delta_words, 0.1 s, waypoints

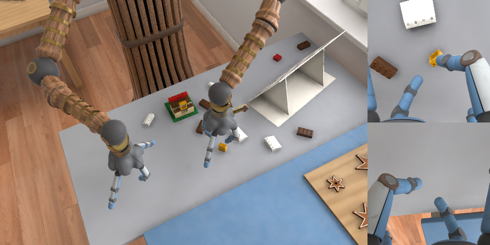R -292 1074 553, 0 100 0, 89 0 -46, 41, tips 0 -31 179, 144 0 159, 0 30 178, -146 0 158. L 44 1122 729, -1 100 1, 91 1 -41, 44, tips 0 32 179, 144 0 159, 0 -32 179, -146 0 157. Base. Camera 1197, -8 81 59, 100 9 0

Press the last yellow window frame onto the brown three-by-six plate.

R right 1 tipaway 0i502500498m500500500r500500500 L right 9 down 6 near 12 tipnear 1 cw 3 open 1t500500500i503500498m500500500r500500500 B500500500
